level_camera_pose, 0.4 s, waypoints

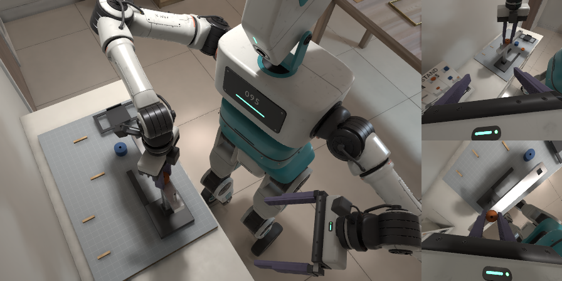R -78 829 409, 1 100 -1, 35 0 94, 32. L 163 716 233, -71 67 20, 23 -5 97, 128. Base. Camera 1095, 5 84 54, 100 -6 0
R480707352501600499535500594032 L541679308429567520523495597128 B500500500

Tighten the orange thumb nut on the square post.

R480707352500600500574500567045
